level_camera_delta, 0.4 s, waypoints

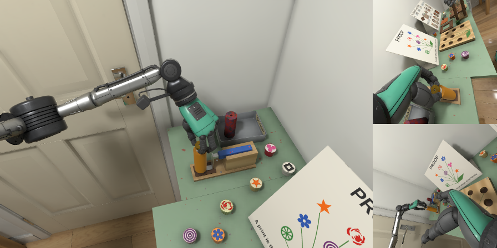R -27 449 -41, -32 -10 94, 91 26 33, 96, tips 15 -12 123, 21 106 124, 4 106 125, -13 107 122, -28 104 102. L -6 542 382, 0 100 1, -66 -1 75, 17, tips 16 -30 124, 23 -61 125, 6 -64 125, -11 -43 56, -22 -42 51. Base. Camera 691, -6 76 65, 100 7 0

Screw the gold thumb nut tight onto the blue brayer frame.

R501501500500500500500 L503500501500506500485t492467484i498514494m500516493r500500500l500500500 B500500500
